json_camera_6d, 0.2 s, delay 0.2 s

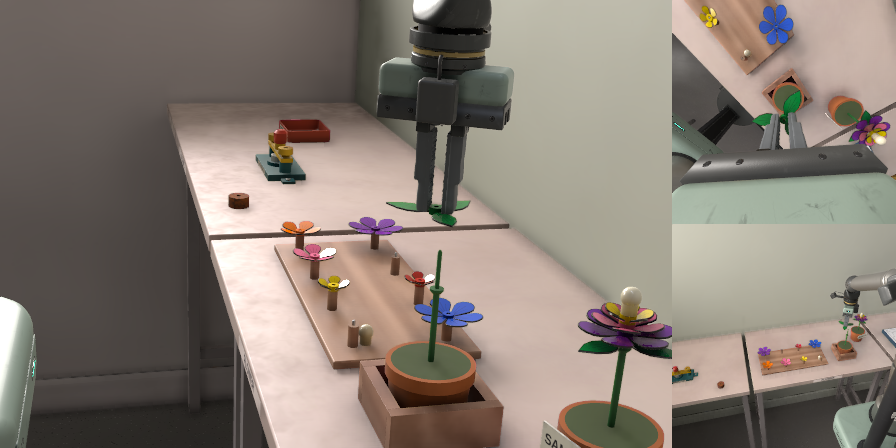R 92 -24 837, -4 95 32, 95 14 -28, 12. Camera 1312, 4 -95 -32
{"arm": {"position": [0.092, -0.024, 0.837], "rotation": [0.305, -0.292, 0.906, 0.951, 0.136, -0.277], "gripper": 0.012}}

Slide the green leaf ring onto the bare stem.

{"arm": {"position": [0.096, -0.002, 0.824], "rotation": [0.268, -0.297, 0.916, 0.963, 0.123, -0.242], "gripper": 0.010}}
